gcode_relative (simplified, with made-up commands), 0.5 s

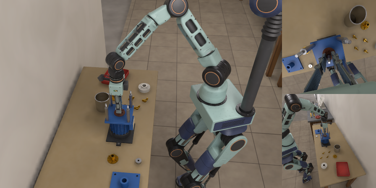R 491 -72 191, -1 -1 -100, -34 -94 1, 21. Base. Camera 649 969 1212, -19 -72 -66, -97 25 0

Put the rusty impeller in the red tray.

G91 G1 X-0.1 Y-0.1 Z49.4 A0.0 B0.0 C0.0 S8.7
